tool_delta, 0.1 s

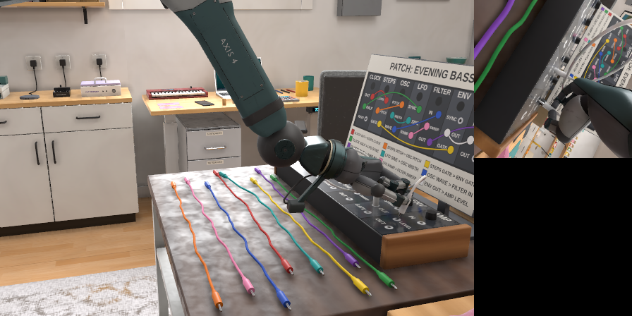R 284 284 714, 77 36 -53, 54 7 84, 0, tips 18 40 105, 19 58 108, 7 45 62. Camera 1188, 0 28 96, 100 1 0

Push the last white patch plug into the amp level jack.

R503500501500500500500t501509495i501491495m500500500
